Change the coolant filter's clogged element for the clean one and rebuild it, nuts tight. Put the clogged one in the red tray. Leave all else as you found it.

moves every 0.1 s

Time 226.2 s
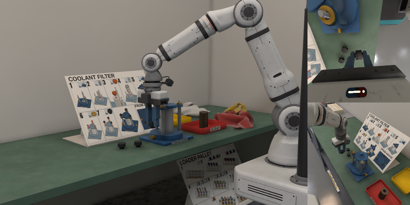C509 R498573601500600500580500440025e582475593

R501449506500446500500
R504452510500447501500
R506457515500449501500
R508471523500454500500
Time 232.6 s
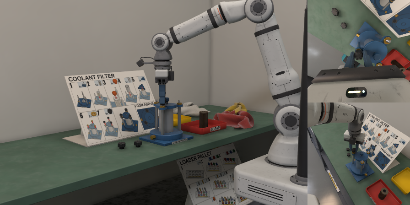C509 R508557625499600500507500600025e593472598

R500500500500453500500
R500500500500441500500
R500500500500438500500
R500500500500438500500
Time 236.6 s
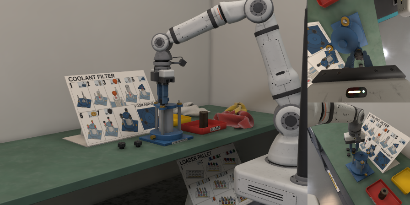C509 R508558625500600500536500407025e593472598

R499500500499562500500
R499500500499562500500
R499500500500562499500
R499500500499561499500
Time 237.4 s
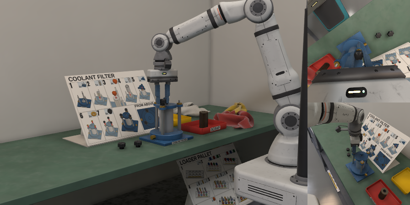C509 R508558625500600500402500480025e592472598

R500500501500562499500
R500500501500562499500
R500500501500562499500
R500500501500562499500
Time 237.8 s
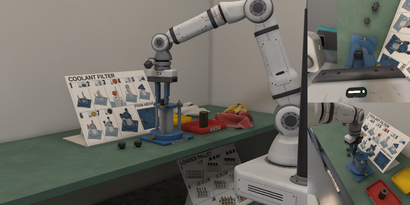C509 R508558625500600500422500562025e592472598

R500500501500562499500
R500500501500561499500
R500500500499557499500
R500500500499538499500
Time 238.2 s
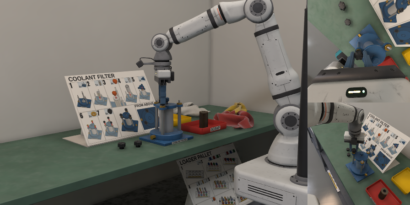C509 R508558625500600500495500600025e592472598

hold
R500500500500503500500
hold
hold
R500500500500499500511
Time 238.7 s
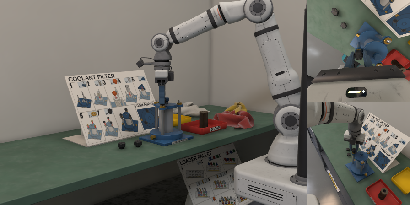C509 R508558625500600500509500600025e592472598

R500500500500495500500
R500500500500475500500
R500500500500453500500
R501499500500441501500
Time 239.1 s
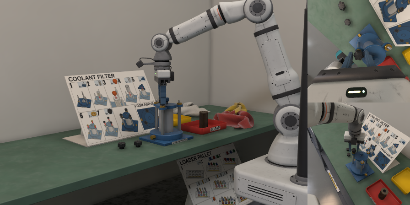C509 R508558625500600500476500597036e592472598

R501499500500439501500
R500500500500438500500
R499500500500438500500
R500500500500438500500
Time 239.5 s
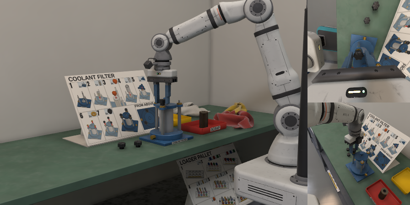C509 R508558625500600500410500544036e592472598

R501499500500438501500
R501500500500438501500
R500500500500439500500
R500500500500439500500
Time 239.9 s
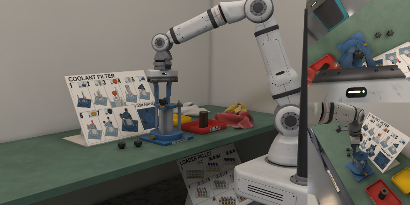C509 R508558625500600500408500460036e593472598

R500500500500438500500
R500500500500438500500
R500500500500438501500
R500500500500438501500
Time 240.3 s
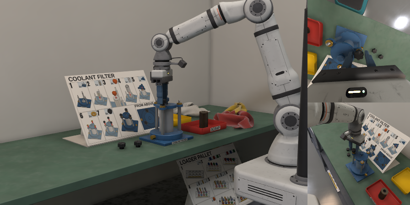C509 R508558625500600500472500404036e592472598

R500500500500439501500
R500499500500439500500
R500500500500438500500
R500500500500438501500
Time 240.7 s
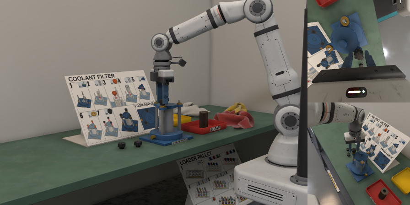C509 R508558625500600500555500417036e592472598

R500500500500438501500
R500499500501438501500
R500500500501438501500
R500500500500439501500
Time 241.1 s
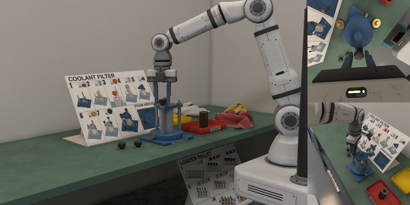C509 R508558625500600500599500489036e592472598

R500500500500443500500
R500500500500462500500
hold
hold
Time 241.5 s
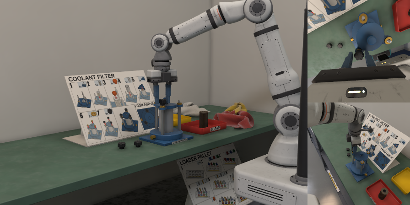C509 R508558625500600500591500542036e592472598

hold
R500499500500501500484
R500499500500505500500
R500500500500525500500
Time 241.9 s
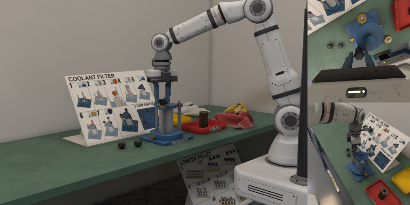C509 R508558625500600500593500537029e592472598

R500500500500547500500
R500500500500559500500
R500500500500561499500
R500500500500562499500
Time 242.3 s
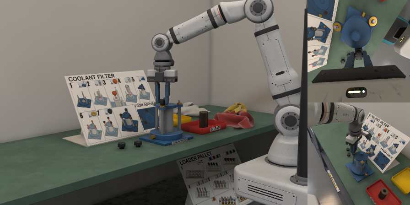C509 R508558625500600500591500458025e593472598

R500500500500562499500
R500500500500562499500
R500500500500562499500
R500500500499562499500
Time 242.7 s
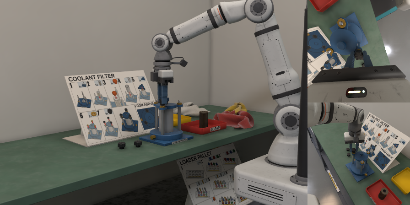C509 R508558625500600501526501403025e593472598

R500500500499561499500
R500500500499561499500
R500500500499562499500
R500500500499562499500
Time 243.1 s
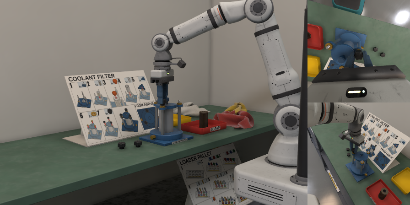C509 R508558625500600500443500418025e593472598

R500500500499562499500
R500500500500562499500
R500500500500562499500
R500500500500562499500
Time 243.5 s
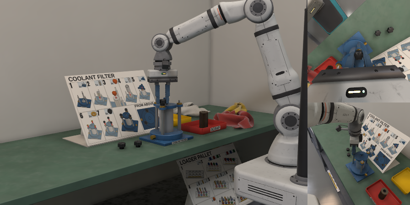C509 R508558625500600500400500491025e593472598

R500500500500562499500
R500500500500562499500
R500500500500562499500
R500500500499562499500
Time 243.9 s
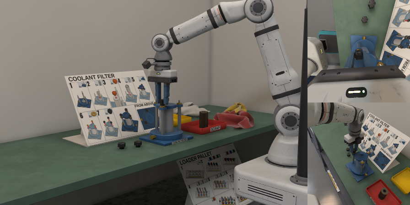C509 R508558625500600500429499570025e593472598

R500500500499561499500
R500500500499561499500
R500500500500558499500
R500500500500538499500
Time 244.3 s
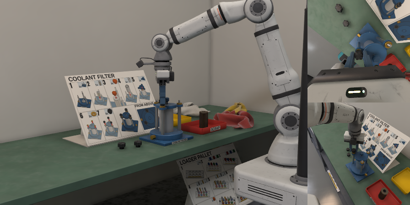C509 R508558625500600500503500600025e592472598

hold
R500500500500503500500
hold
hold
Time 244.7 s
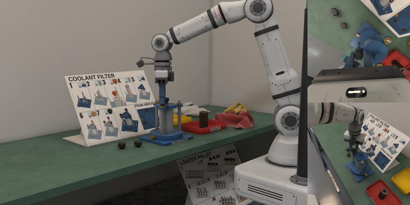C509 R508558625500600500509500600025e593472598

R500500500500499500511
R500500500500495500500
R500500500500475500500
R500500500500453500500
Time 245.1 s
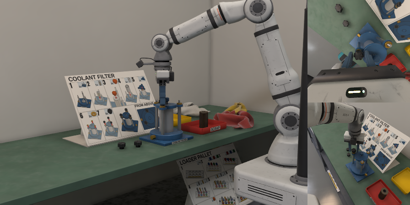C509 R508558625500600500486500599036e592472598

R500500500500441500500
R500500500500438500500
R500500500500438500500
R500500500500438501500
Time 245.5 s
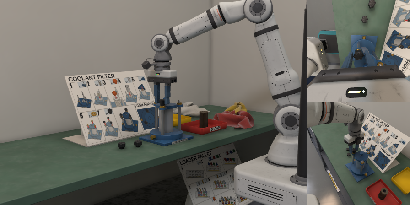C509 R508558625500600500416500554036e592472598

R500499500499439501500
R501499500500439500500
R500500500500438500500
R500500500500438500500
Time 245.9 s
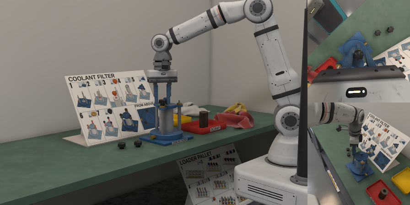C509 R508558625500600500405500470036e592472598

R500500500500438501500
R501500500500438501500
R501500500500438500500
R500500500500439500500
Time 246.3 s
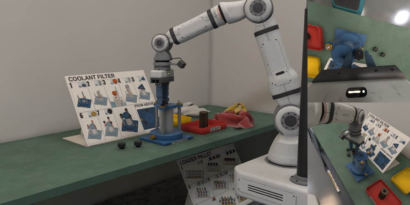C509 R508558625500600500462500408036e592472598

R499500500500439501500
R500499500500438501500
R500499500500438501500
R500500500500438500500
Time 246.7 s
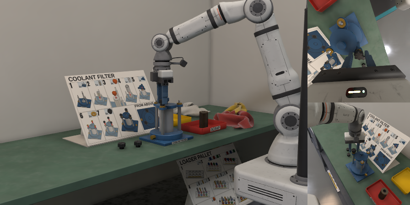C509 R508558625500600499546500411036e592472598

R500500500501438500500
R500500500501438501500
R501500500500439501500
R501500500500439500500
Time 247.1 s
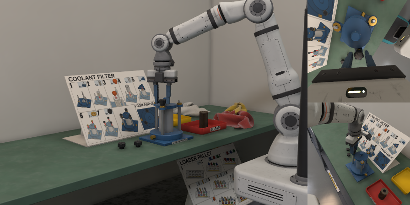C509 R508558625500600500597500477036e592472598

R500500500500438500500
R499500500500442501500
R500500500500462501500
hold
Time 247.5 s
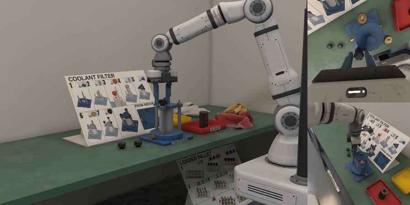C509 R508558625500600500591500542036e592472598

hold
hold
R500499500500501500484
R500499500500505500500
R500500500500525500500
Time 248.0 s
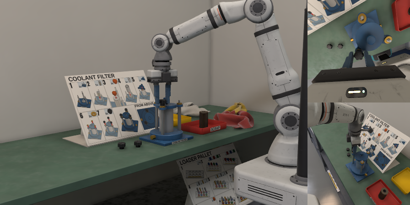C509 R508558625500600500593500537028e592472598

R500500500500547499500
R500500500500559499500
R500500500500561499500
R500500500500562500500
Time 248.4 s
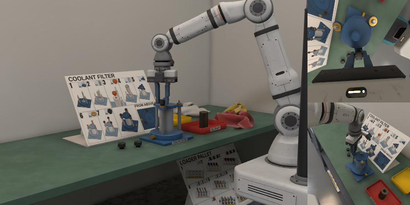C509 R508558625500600500591500458025e592472598

R500500500500562499500
R500500500499562499500
R500500500499562499500
R500500500499562499500
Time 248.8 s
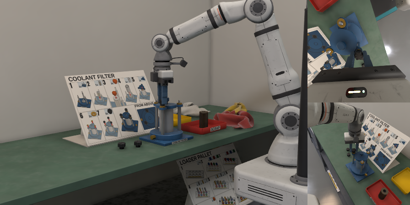C509 R508558625500600500526500403025e593472598

R500500500499562499500
R500500500499562499500
R500500500500562499500
R500500500500561499500
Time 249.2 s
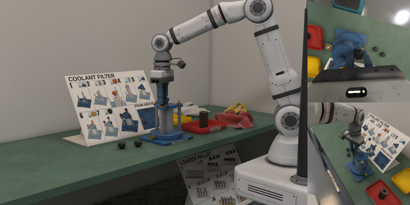C509 R508558625500600500443500418025e592472598

R500500500500561499500
R500500500500562499500
R500500500500562500500
R500500500500562500500
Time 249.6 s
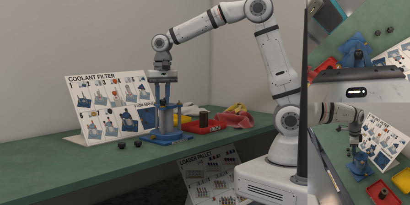C509 R508558625500600500400500490025e592472598

R500500500500562499500
R500500500499562499500
R500500500499562499500
R500500500500562499500
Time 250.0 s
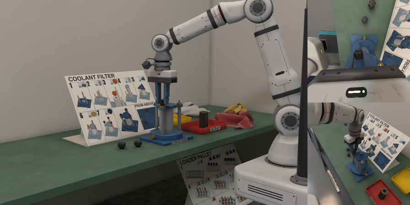C509 R508558625500600500429500570025e592472598

R500500500500562499500
R500500500500561499500
R500500500500557499500
R500500500500538499500
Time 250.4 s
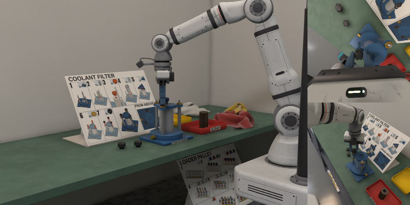C509 R508558625500600500503500600025e592472598

hold
hold
R500500500500500500500
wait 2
R500500500500499500511
R500500500500495500500
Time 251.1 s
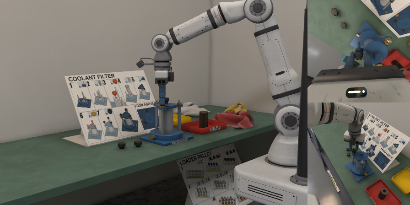C509 R508558625500600500508500600027e592472598

R500500500500475500500
R500500500500453500500
R500500500500441500500
R500500500500439500500
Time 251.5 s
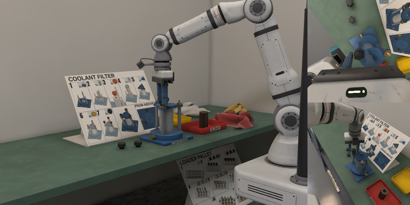C509 R508558625500600500455500590036e592472598

R500500500500438501500
R500500500499438501500
R501499500500438500500
R500499500500439500500
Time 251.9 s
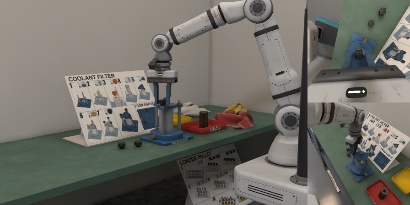C509 R508558625500600500403500524036e592472598

R500500500500439500500
R500500500500438501500
R500500500500438501500
R500499500500438500500
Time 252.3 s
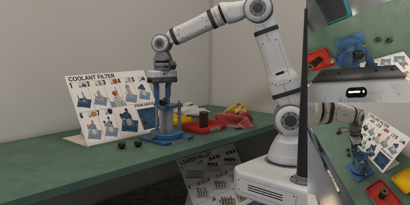C509 R508558625500600500419500441036e592472598

R500500500500438500500
R500500500500438500500
R501500500500439501500
R500500500500439501500
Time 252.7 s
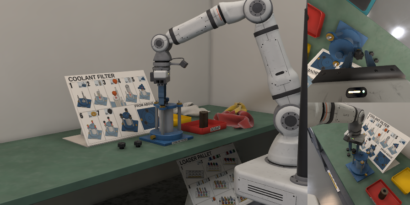C509 R508558625500600500493500400036e592472598

R500500500500438501500
R500500500500438500500
R500499500500438500500
R500500500500438501500
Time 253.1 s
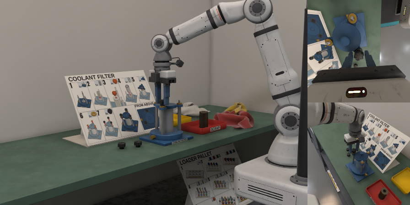C509 R508558625500600500572499431036e592472598

R500500500500438501500
R501500500500439501500
R500499500500439501500
R500500500500442501500
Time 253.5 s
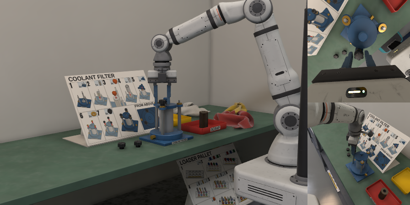C509 R508558625500600500600500510036e592472598

R500500500501462501500
R500500500
R500499500500498500500
hold
